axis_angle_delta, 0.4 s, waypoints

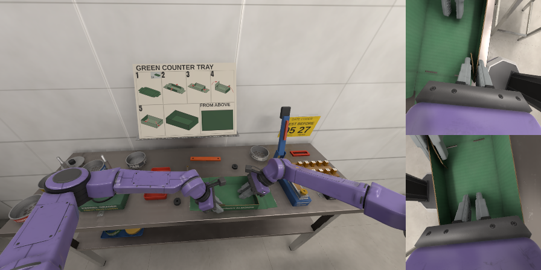R 512 -121 19, -9 56 -83, 99 17 1, 16. L 433 -17 27, 9 -53 -85, -99 -17 0, 17. Base. Camera 132 12 628, 79 10 -60, 13 -99 0

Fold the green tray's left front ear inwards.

right position: 0.1 0.0 -1.2; rotation: -0.97 0.25 -0.04 0.5
left position: 0.1 0.8 3.3; rotation: 0.81 -0.52 -0.27 0.3; gripper: 1.6
base: 0.0 0.0 0.0
